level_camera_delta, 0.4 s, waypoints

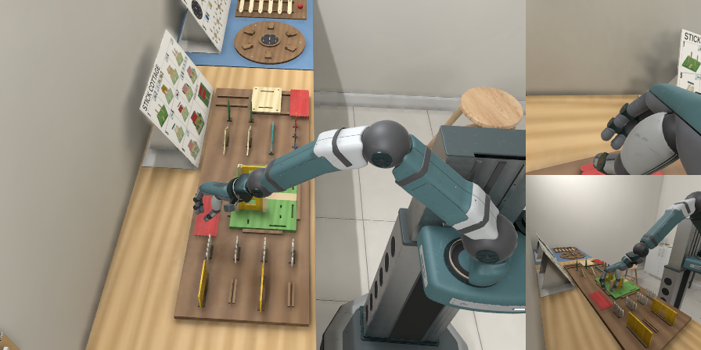R -159 1127 812, -37 90 -22, -69 -11 71, 16, tips 15 31 124, 21 62 125, 4 62 125. Base. Camera 1258, 1 76 65, 100 -1 0

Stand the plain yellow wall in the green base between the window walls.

R496505425516468485501t500500500i500500500m500499500 B500500500
